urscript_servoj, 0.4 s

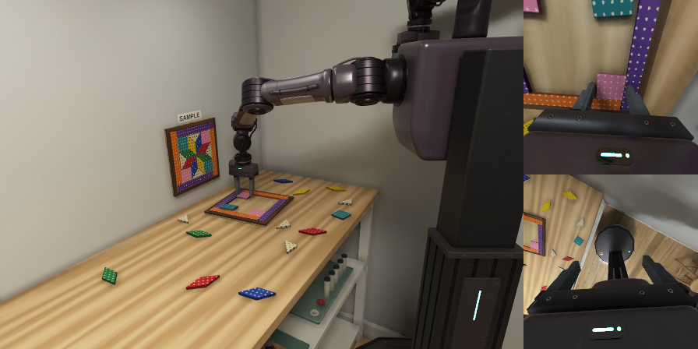R joints 164 12 -108 109 -57 68 -164, 306 27 471, 0 0 -100, 0 -100 0, 110. L joints 68 76 -94 64 -65 6 56, 405 601 27, 0 0 -100, 40 92 0, 53. Torso joints 765. Base. Camera -807 433 528, 94 8 -33, 7 -100 -4
servoj([2.8674, 0.2032, -1.8926, 1.8973, -0.9888, 1.1789, -2.8567]) # right
rq_move(0) # right
servoj([1.1947, 1.3211, -1.6422, 1.1083, -1.1381, 0.1040, 0.9712]) # left
rq_move(132) # left
set_torso([0.765])
set_base([0.000, 0.000, 0.0000])

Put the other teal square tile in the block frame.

servoj([2.8681, 0.2053, -1.8916, 1.8994, -0.9892, 1.1789, -2.8560]) # right
servoj([1.1793, 1.4726, -1.6052, 1.4684, -1.1416, 0.0082, 1.0932]) # left
rq_move(118) # left
set_base([0.000, 0.000, 0.0003])
